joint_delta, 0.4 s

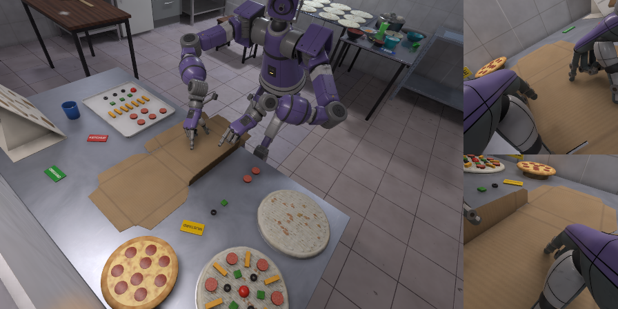R joints 102 27 -90 82 56 -43 65, 617 16 13, -7 37 -93, 99 16 -1, 73, tips 15 -13 122, 15 106 123, 6 44 74, -10 40 66. L joints 75 50 -55 115 35 -62 55, 560 137 56, 17 -19 -97, -97 11 -19, 73, tips 14 13 123, 15 -106 123, 6 -43 74, -10 -40 66. Torso joints 407. Base. Camera 1192 542 759, -59 -36 -72, -62 77 12

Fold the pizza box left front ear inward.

R493495494488509501491485t497505501i498486503m500500500r500500500 L544446500375541530427499t502498501i500500500m500500500r500500499 B500500500
